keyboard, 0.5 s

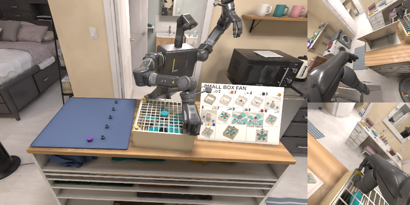R 190 522 559, 0 100 -1, 17 -1 -99, 5, tips 18 32 107, 18 60 108, 7 45 65, -10 42 58, -22 41 52. L 505 198 1161, 0 100 0, -39 0 92, 96, tips 15 12 123, 21 -106 124, 4 -106 125, -13 -107 122, -28 -104 102. Base. Camera 640, 2 55 84, 100 -3 0

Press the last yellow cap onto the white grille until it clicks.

R> f8 x5 thumb 0 3 -1 index 1 -3 -1 middle 0 0 -1 ring 0 1 0 little -1 2 -2
